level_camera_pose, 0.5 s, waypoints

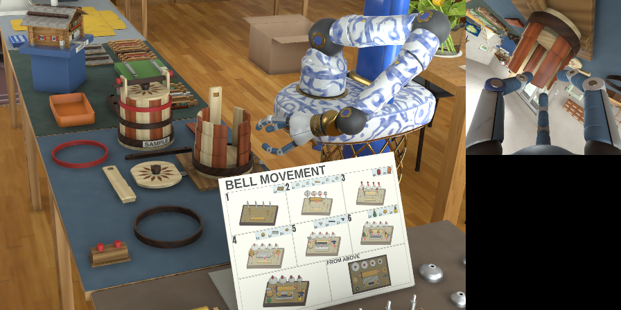R 122 747 1648, -82 37 44, -44 7 -89, 44, tips 0 -28 147, 29 17 147, -25 14 147. Base. Camera 899, 2 44 90, 100 -4 0
R531687662418537544456507411044t500500500i500500500m500500500 B500500500

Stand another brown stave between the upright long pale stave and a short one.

R528678663437570534422446468036t500502500i494496500m503498500
